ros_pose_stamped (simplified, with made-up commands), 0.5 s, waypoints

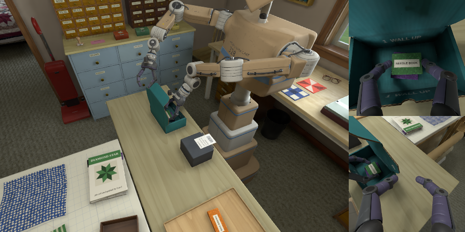R 586 -176 144, 48 56 -67, 76 -65 0, 39, tips 0 -28 146, 0 28 147. L 520 -12 33, 62 -1 -79, -1 -100 0, 65, tips 0 41 146, 0 -41 146. Base. Camera 810 714 781, -30 -65 -70, -91 41 0
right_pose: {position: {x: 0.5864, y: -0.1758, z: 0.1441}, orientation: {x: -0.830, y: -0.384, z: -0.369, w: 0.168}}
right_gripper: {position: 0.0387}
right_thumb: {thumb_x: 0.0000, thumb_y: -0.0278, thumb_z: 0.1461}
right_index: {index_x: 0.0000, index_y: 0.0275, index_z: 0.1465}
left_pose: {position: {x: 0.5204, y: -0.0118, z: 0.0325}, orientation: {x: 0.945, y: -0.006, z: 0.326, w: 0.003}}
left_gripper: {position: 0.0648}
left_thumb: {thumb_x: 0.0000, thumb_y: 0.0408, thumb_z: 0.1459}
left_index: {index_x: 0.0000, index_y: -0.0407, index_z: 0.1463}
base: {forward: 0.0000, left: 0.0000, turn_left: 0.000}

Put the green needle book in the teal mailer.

right_pose: {position: {x: 0.5865, y: -0.1759, z: 0.1444}, orientation: {x: -0.830, y: -0.384, z: -0.368, w: 0.168}}
right_thumb: {thumb_x: 0.0000, thumb_y: -0.0285, thumb_z: 0.1465}
right_index: {index_x: 0.0000, index_y: 0.0271, index_z: 0.1467}
left_pose: {position: {x: 0.5064, y: 0.0056, z: 0.0825}, orientation: {x: 0.945, y: -0.006, z: 0.326, w: 0.002}}
left_gripper: {position: 0.1026}
left_thumb: {thumb_x: 0.0000, thumb_y: 0.0648, thumb_z: 0.1460}
left_index: {index_x: 0.0000, index_y: -0.0649, index_z: 0.1464}
